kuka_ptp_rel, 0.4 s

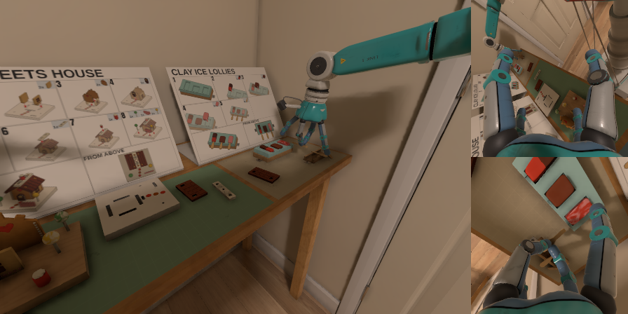R joints 52 73 -58 73 -93 72 -89, 514 -521 55, 12 2 -99, 16 -99 0, 0, tips 0 -6 123, 78 0 121, 0 7 123, -80 0 121. L joints 41 35 -10 113 -76 94 -128, 376 117 265, -19 -82 -54, -97 25 -4, 126, tips 0 73 123, 73 0 123, 0 -73 123, -73 0 123. Torso joints 440. Base. Camera 155 -49 265, 77 -48 -43, -53 -85 0

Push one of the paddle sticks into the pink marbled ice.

R: PTP_REL {A1 0.63, A2 -1.65, A3 -0.27, A4 -2.04, A5 -0.46, A6 0.06, A7 -0.47}
R: SET_index({index_x -1.5, index_y 0.0, index_z 0.8})
L: PTP_REL {A1 0.01, A2 -0.01, A3 -0.01, A4 -0.11, A5 0.00, A6 0.02, A7 -0.08}
